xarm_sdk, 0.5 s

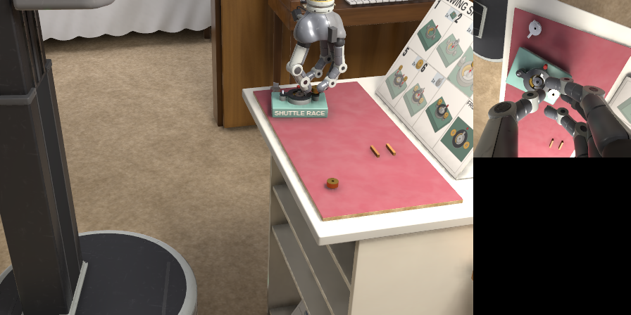R 600 -7 81, 0 0 -100, 91 41 0, 28, tips 0 -25 176, 30 -4 167, 0 27 178, -30 -4 167. Base. Camera 386 -1414 717, 2 86 -51, 100 -2 -1
arm.set_servo_cartesian([600.2, -7.1, 81.1, 179.8, 0.0, 114.1])
arm.set_gripper_position(156)
arm.move_thumb(0.0, -24.7, 175.8)
arm.move_index(30.3, -3.6, 167.3)
arm.move_middle(0.0, 26.5, 178.3)
arm.move_ring(-30.3, -3.9, 167.3)
base.move(0.0, 0.0, 0.0)

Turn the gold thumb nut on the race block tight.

arm.set_servo_cartesian([602.0, -8.1, 80.8, 179.8, 0.0, 169.2])
arm.set_gripper_position(154)
arm.move_thumb(0.0, -24.6, 175.8)
arm.move_middle(0.0, 26.4, 178.3)
arm.move_ring(-30.3, -3.5, 167.6)
base.move(0.2, 0.0, 0.0)
